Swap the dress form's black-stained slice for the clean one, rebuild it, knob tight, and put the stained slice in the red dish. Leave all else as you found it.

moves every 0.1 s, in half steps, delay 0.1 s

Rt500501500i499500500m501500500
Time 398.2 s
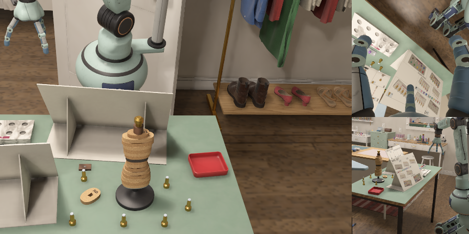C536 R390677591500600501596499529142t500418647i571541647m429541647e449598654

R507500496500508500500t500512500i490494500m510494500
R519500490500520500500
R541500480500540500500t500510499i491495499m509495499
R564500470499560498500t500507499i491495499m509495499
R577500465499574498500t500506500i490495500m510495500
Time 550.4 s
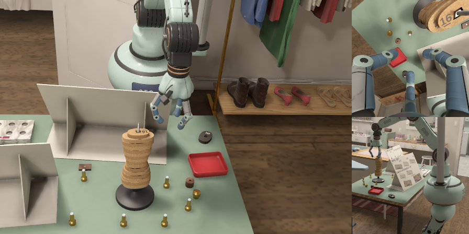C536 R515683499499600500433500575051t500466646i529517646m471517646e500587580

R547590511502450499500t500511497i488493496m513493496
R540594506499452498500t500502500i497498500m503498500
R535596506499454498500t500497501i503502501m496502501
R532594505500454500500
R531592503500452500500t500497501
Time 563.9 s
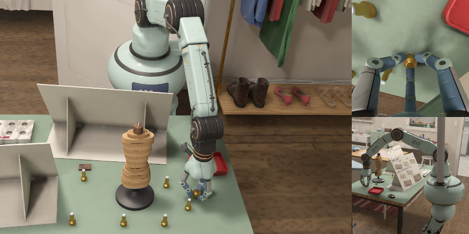C536 R537744490500600500600500505020t500482646i515509647m483509646e516626555

Rt500522488i474484481m527485482
Ri475484481
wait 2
R500486500
R500470500
R500446500
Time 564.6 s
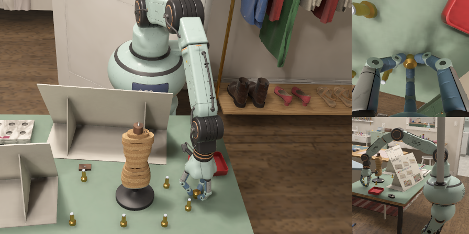C536 R537743490500600500600500505019t500482646i514509646m484509646e516625555

R497424499
R491412500500494500500t500524486i472482478m530483478
R482410501500486500500t500527483i469480474m533481474
R472408499500472500500t500529481i466479470m535480471
R463404499501458502500
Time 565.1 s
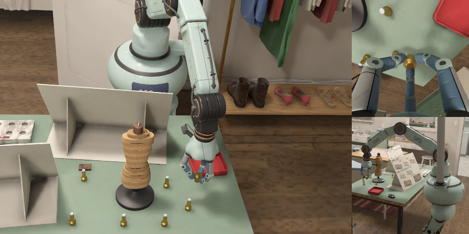C536 R535723490500600500599500510019t500483646i514509646m484509646e513613560

R459402499501452502500m535479471
R458400498500452500500
R455400497500454500500
R458402498501454502500
R456402499501452502500
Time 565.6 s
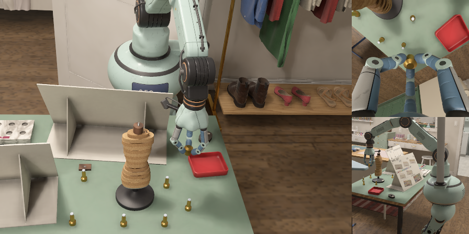C536 R524697489500600499587500550019t500483646i514509646m484509646e506599568

R453404498501450502500
R445416495501448502500
R440430494500448500500
R432452496502456499500
R426466497501464502500
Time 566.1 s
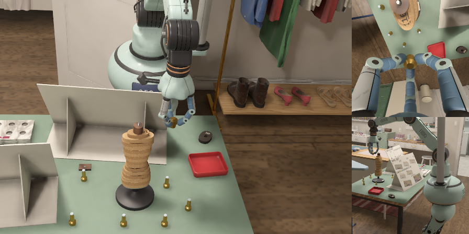C536 R511673488500600499555500584019t500483646i514509646m484509646e499592573

R422484494501468502500
R426496494500468500500i467477470
R443502495500476500500
R462500498499484503500
R481500499
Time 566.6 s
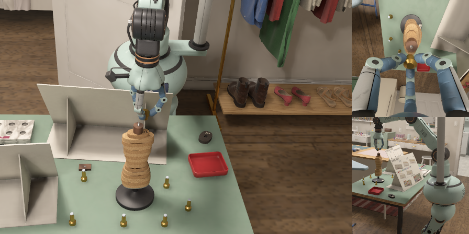C536 R492669487501600500528500596019t500483646i514509646m484509646e491592573

R496500500
R500500500500500500500
hold
R500502500
R500508500
R500514500
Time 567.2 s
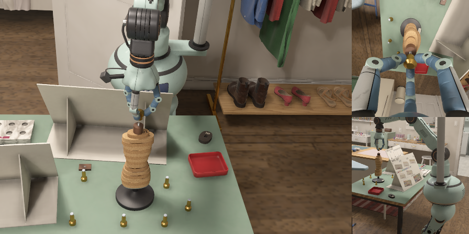C536 R489669487500600500524500597019t500483646i514509646m484509646e491592573

R498516501
R498516501
R500514500
R500512500
R500508500
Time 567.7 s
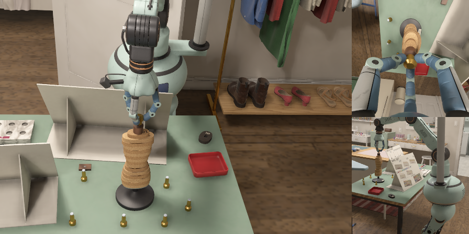C536 R489674487500600500524500597019t500483646i514509646m484509646e491593572

hold
hold
R500502500500546500500t499526485i469479474m532481475
R500502500500592500500t499524486i471480476m530482477
R500502500499610498500t499523487i473481478m529482479
R500502500499612498500t499522488i474481479m528483480
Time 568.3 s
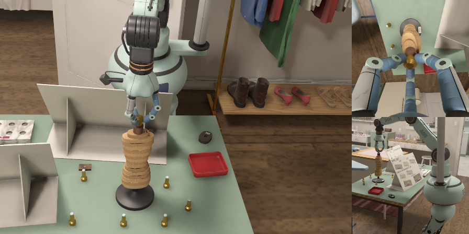C536 R489674487500600500554500584019t500483646i514509646m484509646e491593572

R500502500502612499500t499521488i474482480m527483481
R500502500502612499500t499521489i475482481m526484482
R499502498500612500500t499521489
R499502498500610500500t499521489
R499502498499612498500i476483482m525484483
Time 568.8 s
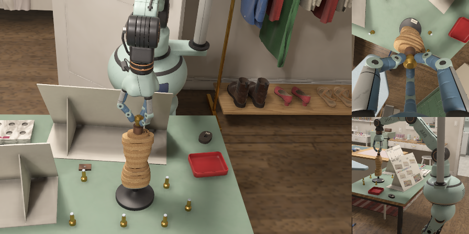C536 R489674487500600500600500506019t500482646i514509646m484509646e491593572

R497502499499612498500
R497502499502612499500
R497502499502612499500t499520490m524483483
R498502501500612500500
R498502501499610498500
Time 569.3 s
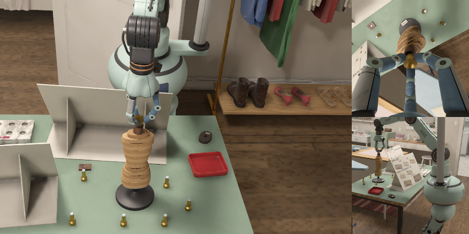C536 R489674487500600500547500412019t500482646i515508646m485510646e491593572

R498502501499612498500i475484482
R498502501500610500500m523483484
R498502501502612499500
R498502501501612497500
R498502501500610500500
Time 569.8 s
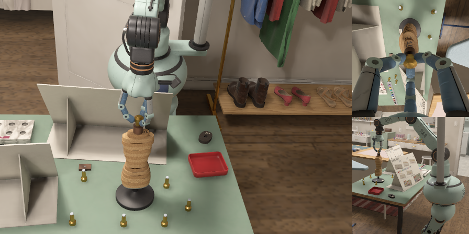C536 R489674487500600500448500415019t500482646i515508646m485509646e491593572

R499502503500612500500
R499502503500610500500
R498502501500610500500
R500502500500612500500
R501502502499612498500
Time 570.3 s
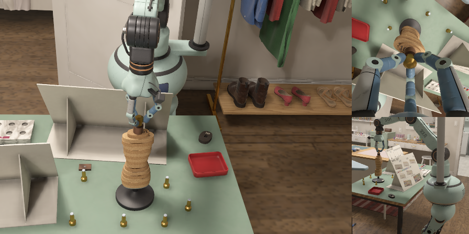C536 R489674487500600500400500501019t500482646i515508646m485509646e491593572

R501502502499612498500
R500502500502612499500
R500502500502610499500
R500502500500604500500t500516492i480489488m517487489
R500502500500572500500t500506498i493496497m506495497
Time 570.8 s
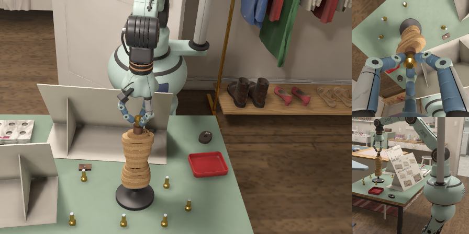C536 R489674487500600500450500587019t500482646i515508646m485509646e490593572

R500502500500536500500t500499500i501500500m499501500
Rt500497500i503501500m498502500
Rt500495500i504502500m496502500
Rt500494500i506504500m495503500
Rt500496500m496502500
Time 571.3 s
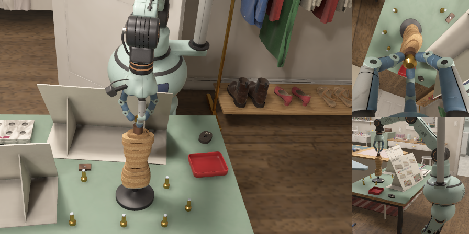C536 R489674487500600500483500599026t500478647i518509647m482511646e490593573

R500500500500492500500i503502500
R500500500500456500500
R500500500500418500500
R500500500500400500500
R500500500501396502500
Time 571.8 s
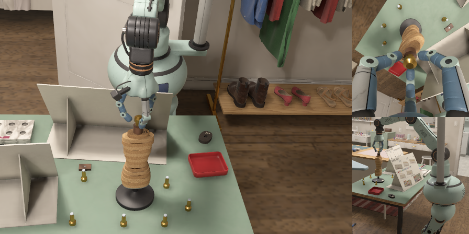C536 R489674487500600500453500588035t500474647i522512647m478513646e490593572

R500500500499394503500
R500500500498394501500
R500500500500394500500
R500500500500394500500
R500500500500394500500
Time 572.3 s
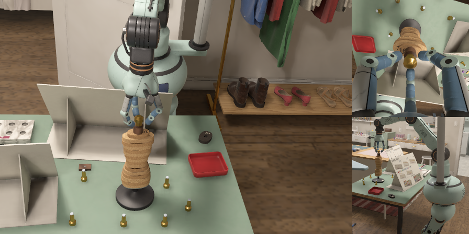C536 R489674487500600500401500510035t500474647i522512647m478513646e491593572

R500500500500394500500
R500500500500396500500
R500500500501396502500
R500500500499394503500
R500500500500394500500
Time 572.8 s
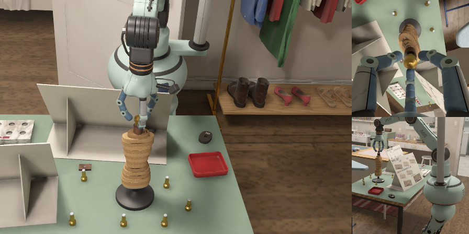C536 R489674487500600500436500423035t500474647i522512647m478513646e490593572

R500500500500394500500
R500502500500396500500
R500500500500396500500
R500500500500396500500
R500500500499396503500
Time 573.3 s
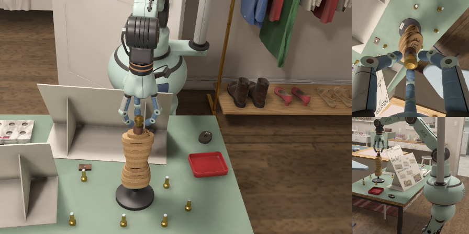C536 R489675487500600500520500402035t500474647i522512647m478513646e490593572

R500500500499394503500
R500500500500394500500
R500500500500394500500
R500500500500394500500
R501500502498396501500
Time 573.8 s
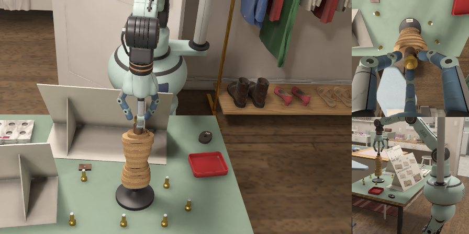C536 R489674487500600500596500471035t500474647i522512647m478513646e490593572

R500500500498394501500
R500500500499394503500
R500500500501394502500
R500500500501394502500t500505500i495498500m503498501
R500500500500396500500
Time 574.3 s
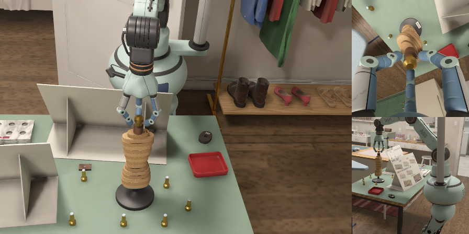C536 R489674487500600500577500564035t500474647i522512647m478513646e491593572

R500500500500404500500t500505500i495498500m504498500
R500500500498438501500t500505500i495497500m505497500
Rt500505500i495497500m505497500
Rt500500499i495497500m505497500
R500500500500508500500t500505498i494496497m506496497
